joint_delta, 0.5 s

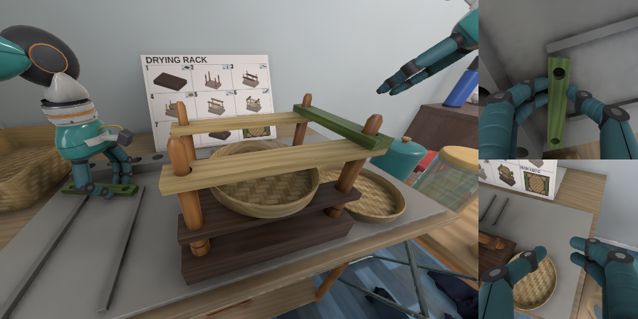R joints 53 112 -60 120 98 -30 97, 446 -409 215, 60 21 -77, 34 -94 0, 30, tips 0 -24 145, 12 23 147, -12 24 146. L joints 75 44 -76 78 -98 78 -149, 516 170 26, -2 1 -100, -94 33 2, 21, tips 0 19 145, 12 -19 146, -12 -19 146. Torso joints 487. Base. Head -16 33. Camera 194 -24 264, 81 -23 -55, -27 -96 0

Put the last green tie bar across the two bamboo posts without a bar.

R500500500500500500500501t500500500i500499500m500499500 L516513508518513519507484t500473486i500522491m500522491 B500500500
